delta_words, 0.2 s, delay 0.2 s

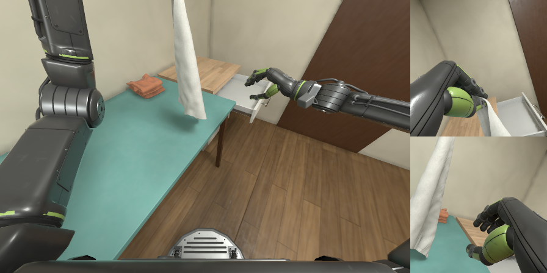R 167 255 457, -61 67 43, -32 -70 63, 33, tips 15 23 124, 21 71 126, 4 70 125, -12 71 121, -27 73 109. L -71 -19 503, 56 71 43, -26 63 -73, 0, tips 14 -41 125, 21 -50 126, 4 -50 127, -13 -47 122, -28 -49 109. Base. Head 0 48. Camera 1313, 0 74 67, 100 0 0

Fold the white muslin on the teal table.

R right 1 tipaway 0 close 1t500500500i501501500m500501501r500500500l500500500 L right 2 tipaway 0t503482493i499510496m501508496r500500500l500499500 B503544445
